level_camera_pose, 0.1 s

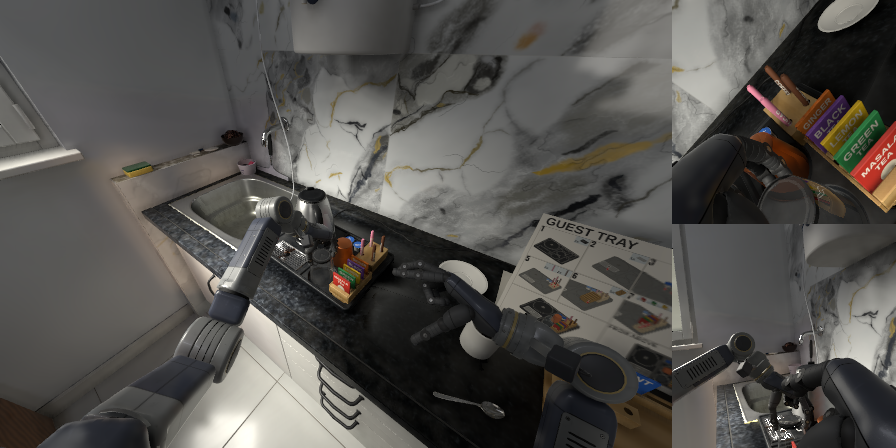R 131 373 254, -85 51 16, -16 -52 84, 96, tips 15 -12 123, 23 104 125, 7 106 126, -10 40 66, -22 39 60. L -44 523 520, 0 100 0, -82 0 -57, 57, tips 16 -10 124, 24 -83 125, 6 -82 125, -11 -43 56, -22 -42 51. Base. Camera 1473, 0 61 80, 100 0 0
R533593313415551516484448584096t500500500i500500500m500500500r500500500l500500500 L489631380500600500418500443057t500500500i500500500m500500500r500500500l500500500 B500500500

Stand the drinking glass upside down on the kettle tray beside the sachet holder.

Rt500499500i500502499 L489633380500600500418500443043t501475497i499513499m500511498l501501501
